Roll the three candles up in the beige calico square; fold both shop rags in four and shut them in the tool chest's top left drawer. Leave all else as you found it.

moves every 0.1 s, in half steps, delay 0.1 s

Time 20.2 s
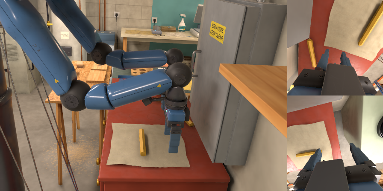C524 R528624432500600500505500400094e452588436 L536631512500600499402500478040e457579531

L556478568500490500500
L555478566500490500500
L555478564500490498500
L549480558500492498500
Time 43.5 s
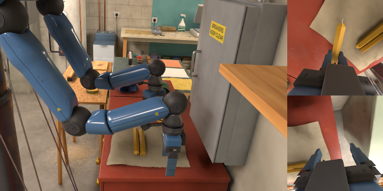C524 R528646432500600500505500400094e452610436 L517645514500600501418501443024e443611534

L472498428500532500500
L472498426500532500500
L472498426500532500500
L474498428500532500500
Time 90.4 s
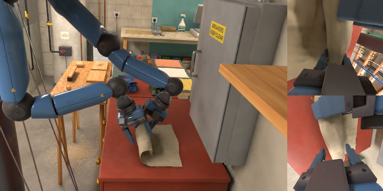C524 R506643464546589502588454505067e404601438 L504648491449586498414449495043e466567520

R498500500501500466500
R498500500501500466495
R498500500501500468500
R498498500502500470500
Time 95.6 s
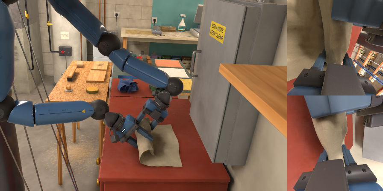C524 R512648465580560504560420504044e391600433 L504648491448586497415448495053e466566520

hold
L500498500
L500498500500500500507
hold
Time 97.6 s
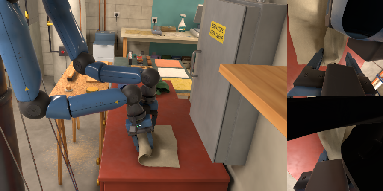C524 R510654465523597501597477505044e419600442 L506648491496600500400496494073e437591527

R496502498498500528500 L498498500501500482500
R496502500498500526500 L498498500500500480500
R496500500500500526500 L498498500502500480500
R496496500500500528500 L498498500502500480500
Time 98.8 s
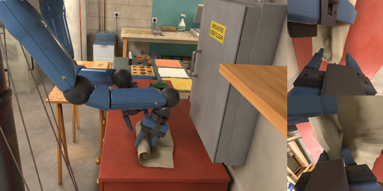C524 R507653464462593497592538505044e450588449 L505646491538592502408539495073e417598534

R496492500500500522500 L498496500501500486500
R498494500499500516500 L498496500501500490500
R500496498501500508500 L498498500501500492500
L498498498500500496500
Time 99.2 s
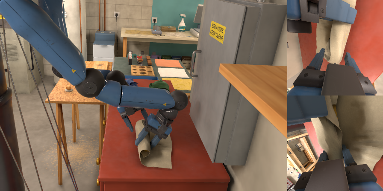C524 R507651464449586497586551505044e460581450 L504645491548588503412548495067e412600537

R498498500
R498498502500500500500 L500500500
hold
R500498500
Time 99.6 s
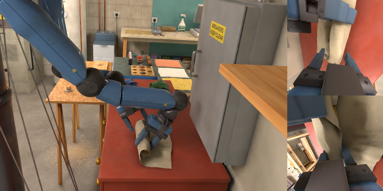C524 R506651464449586497586551505044e460581450 L504645491548587502413548495067e412600537

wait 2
L498498500
L500500500
L502506500
L508514501
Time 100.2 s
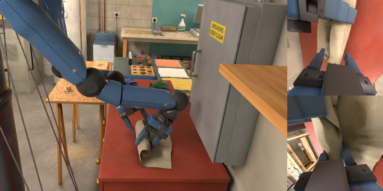C524 R506651464449586497586551505044e460582450 L505645491548587502413548495067e412600537

L510520501
L512520501500500500497
L510518501
L508512499500500500491
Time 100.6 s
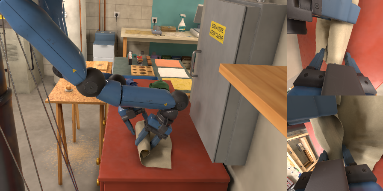C524 R506651464449586496586551505044e460582450 L507649491548588503413548495067e413599536

L504506500
hold
hold
L500500500500500500494
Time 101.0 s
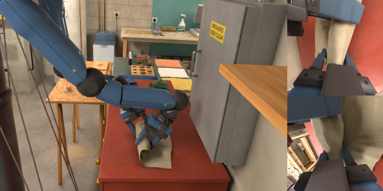C524 R506651464449586497586551505044e460582450 L508651491548588503413548495058e414599536

hold
L500500500500500500497
hold
L500498500500500500495
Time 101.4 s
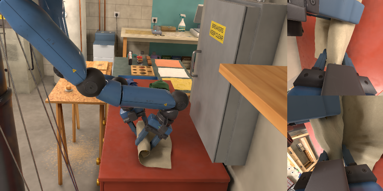C524 R506651464449586497586551505044e460582450 L508651491548588503412548495050e414599536

hold
hold
L500500500500500500492
hold
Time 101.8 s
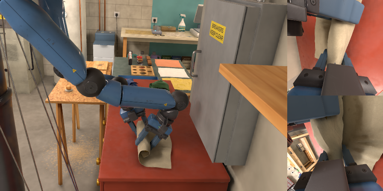C524 R506651464449586497586551504044e460581450 L508651491548588503412548495046e415599536

L502500500500500498492
hold
hold
hold
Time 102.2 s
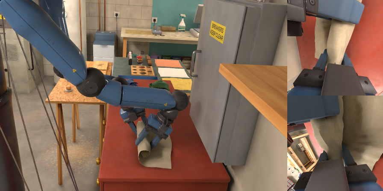C524 R507651464449586497586551504044e460581450 L508651491548588503413548495046e414599536

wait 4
R498498500500498502504
hold
R498498500502498500490
hold
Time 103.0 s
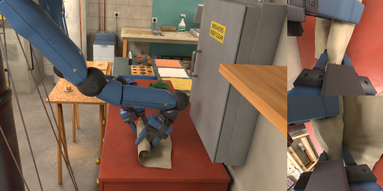C524 R507651464449586497586551504044e460581450 L508651491548588503413548495046e414599536

R498498500502498500510
R498498500500498502507
hold
hold
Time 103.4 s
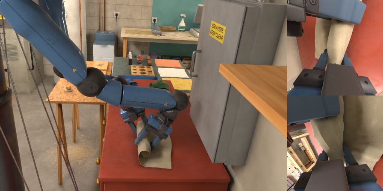C524 R506651464448586496586552504054e461581450 L508651491548587503413548495046e414599536

R500500500502500500505
hold
hold
hold
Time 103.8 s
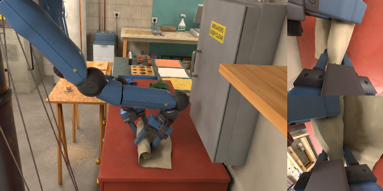C524 R506651464449586497586552505058e461581450 L508651491548587503413548495046e414599536

hold
hold
R500498500500500500507
R500500500500500498500
R500502500500500496504 L498500500498500504500
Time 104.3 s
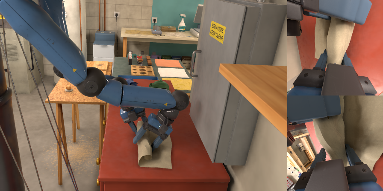C524 R506651464449586497586551505065e461581450 L508651491548587503413549495046e415599536

R500500500499500490500 L498500500499500508500
R502502500501500484500 L498504500499500512500
R504498500502500478500 L498506500499500516500
R502494502502500474503 L496504498500500520500
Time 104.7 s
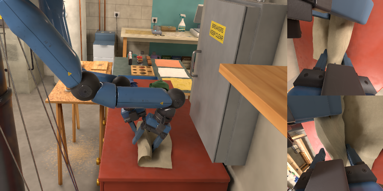C524 R507651464457590497590543505069e456585449 L508652491542591502409542495046e416599535

R502494502502500472500 L494504500500500520500
R502494500502500472500 L496504500499500518500
R502494500502500474500 L496506500500500520500
R502496500502500474500 L496504500498500520500
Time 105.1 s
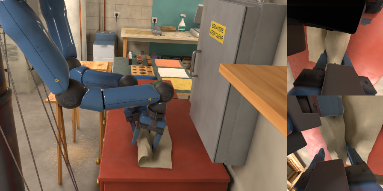C524 R508650464480598499598520506072e442593447 L507653491526596502404526495046e423597532

R500496500502500472500 L496502500498500520500
R498496500500500472500 L496502500500500520500
R498496500500500474500 L494502500500500520500
R498494500502500474500 L494502500500500520500
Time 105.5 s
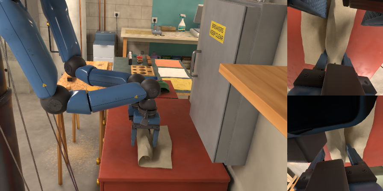C524 R508649464501600499600499506072e430597445 L506653491512599500401512494046e430594530

R498494500502500472500 L494502498500500520500
R498496500502500472500 L494504500500500522500
R498496500502500474500 L494504500498500522500
R498496498502500474500 L494502500498500520500
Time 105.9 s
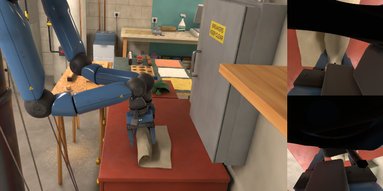C524 R507648464522598501597478506072e418600442 L506653491497600500400497494046e437591527

R498498498502500472500 L492502501500500520500
R498498500502500472500 L492502501500500522500
R496498500502500472500 L494500500500500522500
R496498500502500474500 L494500500498502522500
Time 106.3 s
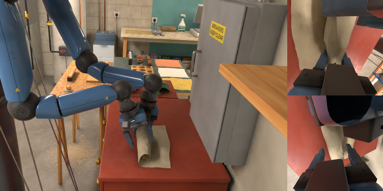C524 R507647464540592502592460505072e409601440 L505653491484599499402484494046e442588526

R498496500502500474500 L494498500498502520500
R498494500502500472500 L496496500500500520500
R496494500502500472500 L496494500500500520500
R496492500502500472497 L496490498500500520500
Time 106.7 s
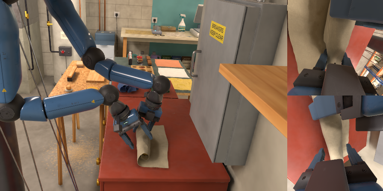C524 R506646464560580503580440504072e396600435 L504652491467594498406467495046e452581523

R496492498502500472500 L496488498500500520500
R496492498502500474495 L498488500497500518500
R496492500502500474500 L498490500497500518500
R496494500500500478497 L498490500499500516500
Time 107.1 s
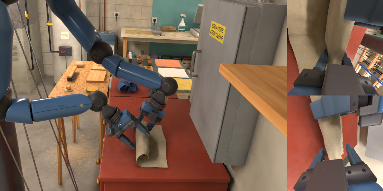C524 R505645464573568504568427504067e389599432 L503650491455589498411455495046e458575522

R496496500501500486500 L498492500499500510500
R498496500501500492500 L498494500
R498498500500500496500 L498496500500500502500
hold
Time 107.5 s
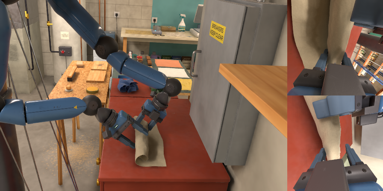C524 R505644464580560504560420503066e385598430 L503649491449586497414448495045e464569520

hold
R500500500
R502500500
R506502500 L500498500
R510506501 L500496500
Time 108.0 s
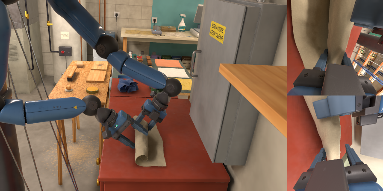C524 R505644464580560504560420503066e385598430 L503649491448586497415448495045e464569520

R514508501 L500494500
R516508501 L500494500
R516510501 L500496500
R514510501500500500497
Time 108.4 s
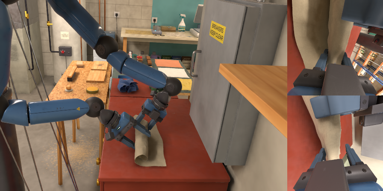C524 R508646464580560504560420503066e389599432 L503648491449586497414448495045e464569520

R512508501
R506504502
R502502500
hold
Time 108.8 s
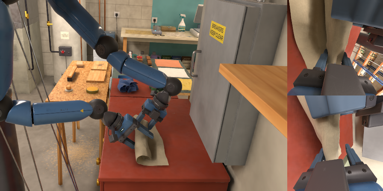C524 R510647464580560504560420503063e390600432 L503648491449586497414448495045e464569520

hold
R500500500500500500494
hold
hold
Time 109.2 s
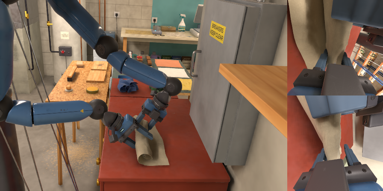C524 R510648464580560504560420503057e390600432 L503648491449586497414448495045e464569520

hold
R500498500500500500494
hold
hold
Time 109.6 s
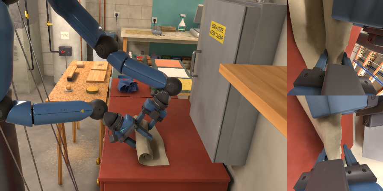C524 R510647464580560504560420503052e390600432 L503648491449586497414448495045e464569520

hold
R500500502500500498493
hold
R500498500500500500500
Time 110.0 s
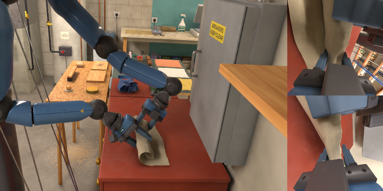C524 R510648465580560504560420504045e390600432 L503648491449586497414448495045e464569520

R502498500
R502500500500500500494
hold
hold
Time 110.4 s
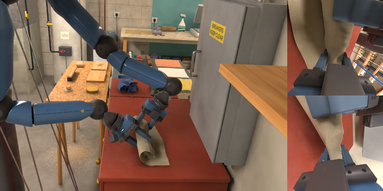C524 R511648464580560504560420504039e390600433 L503648491449586497414448495045e464569520

hold
R500498500500500500497
hold
R500498500500500500497
hold
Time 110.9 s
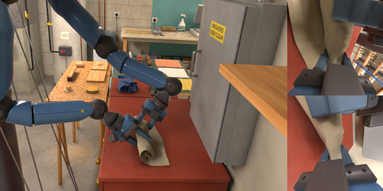C524 R511647464580560504560420504034e390600433 L503648491448586497415448495045e464569520

hold
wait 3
R498498500500500500506
R494494500500500500519
R488490501500500502500
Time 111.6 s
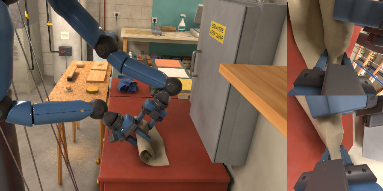C524 R510647464580560504560420504042e390599432 L503648491448586497415448495045e464569520

R484488499500500506525
R484486499499500512500
R486488499499500518509
R490490501500500522500 L500500500500500496500
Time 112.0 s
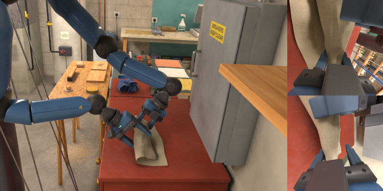C524 R507645464575566504566425504073e389599432 L503648491448586498415448495045e464569520

R494494500498500526505 L502502500499500492500
R498496500498500526500 L500504500499500490500
R500498500498500526504 L500502500501500488500
R502500500498500526500 L500504500501500486500
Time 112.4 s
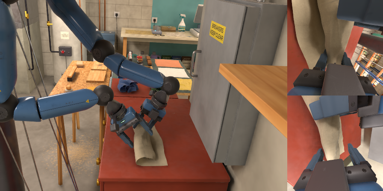C524 R506643464562579503579438505085e394600434 L503649491454589497411454495045e460574521

R502500500498500526500 L500504500501500484500
R502504500498500526500 L500504500501500484500
R502506500498500526504 L500506500501500484500
R502508500498500526500 L500506500501500484500
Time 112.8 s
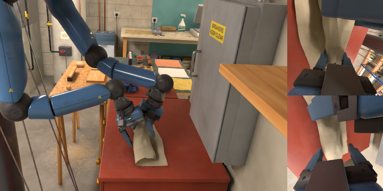C524 R507644464542591502590458505089e406601439 L503650491467594498406467495045e451582524

R502510500498500526500 L498506500501500482500
R502510500500500524500 L498508500501500482500
R500512500500500524500 L498508500501500482500
R500516500498502526500 L498508500502500480500
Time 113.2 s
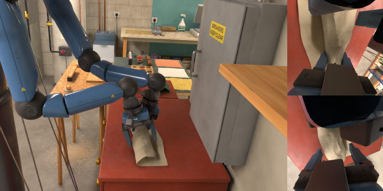C524 R507646464527596502596473506089e414601441 L503651491478598498403478495045e445586525

R500518500498502526500 L498510500502500480500
R498520500498500524500 L498512500500500480500
R496520500498500522500 L498512500501500482500
R498514500499500518500 L498514500501500486500
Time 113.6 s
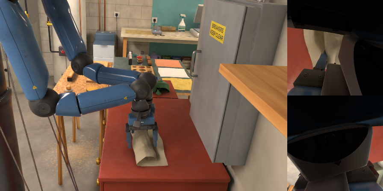C524 R506651464505600500600495505089e426598444 L503652491496600500400496495045e435592528

R500508500499500512500 L500514502501500492500
R502504500 L500512502500500496500
hold
hold
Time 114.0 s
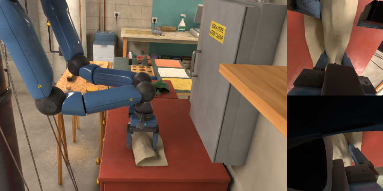C524 R506652464500600499600500505089e429598445 L503652491500600500400500495045e433593529

hold
hold
hold
R504502500
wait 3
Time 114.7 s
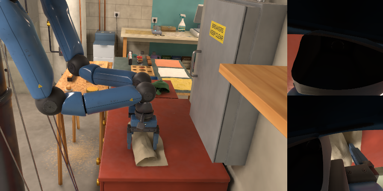C524 R506652464500600499600500505089e429598445 L503652491500600500400500495045e432593529

R506500500500500500503 L500508502
R508502501 L500506502
R510506501 L500504502
R508510501 L500502502
R504510500
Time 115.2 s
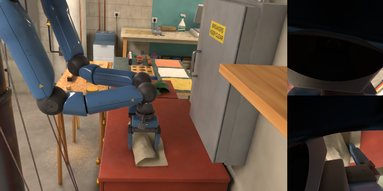C524 R508653464500600499600500505092e431597445 L503652491500600500400500495045e432593529

R500510500500500500492
R498506500
R496502500
R496500500
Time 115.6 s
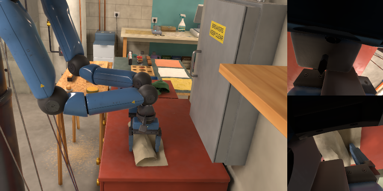C524 R508655464500600499600500505092e430597445 L503652491500600500400500495045e432593529

hold
R498500500500500500492
R496500500
R496500500500500500492
